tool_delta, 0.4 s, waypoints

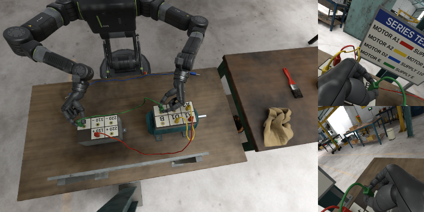R -309 699 180, 39 49 -78, -90 3 -43, 4, tips 15 32 124, 16 59 126, 6 44 65, -10 42 58, -22 41 53. L 58 638 233, -74 44 -51, -57 -3 82, 5, tips 15 -32 124, 16 -59 126, 7 -44 66, -10 -42 59, -22 -41 53. Base. Camera 1647, 6 93 36, 100 -6 0

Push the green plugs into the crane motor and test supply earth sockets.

R495500503500500500496t501507498i501494498m500500500r500500500l501500499 L494500502500500500495t502492498i501507498m500500500r500501500l500500500 B500500500
